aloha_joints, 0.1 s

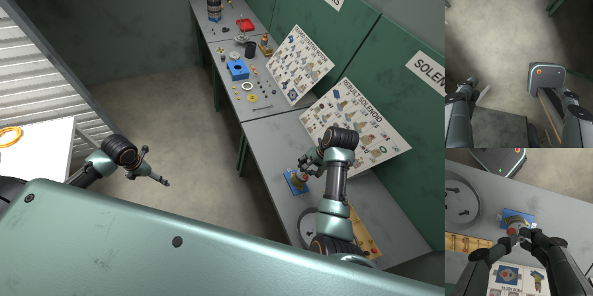R joints 12 1 93 2 -104 -48, 487 -238 977, 3 2 -100, 67 74 3, 2, tips 0 -10 146, 12 9 147, -12 9 147. L joints -27 44 123 38 -88 113, 293 359 979, 0 0 -100, 0 -100 0, 126, tips 0 75 145, 12 -74 147, -12 -74 147. Torso joints 915. Base. Camera 117 18 1660, 49 12 -86, 25 -97 0
[-0.469, 0.774, 2.152, 0.671, -1.541, 1.967, 1.00, 0.000, 0.075, 0.145, 0.012, -0.074, 0.147, -0.012, -0.074, 0.147, 0.214, 0.016, 1.624, 0.036, -1.812, -0.831, 0.01, 0.000, -0.010, 0.146, 0.012, 0.009, 0.147, -0.012, 0.009, 0.147, 0.915, 0.000, 0.000, 0.000]

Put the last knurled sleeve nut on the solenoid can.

[-0.469, 0.774, 2.151, 0.671, -1.541, 1.967, 1.00, 0.000, 0.075, 0.145, 0.012, -0.074, 0.147, -0.012, -0.074, 0.147, 0.212, 0.014, 1.612, 0.034, -1.797, -0.831, 0.00, 0.000, -0.006, 0.145, 0.012, 0.006, 0.146, -0.012, 0.007, 0.146, 0.915, 0.000, 0.000, 0.000]
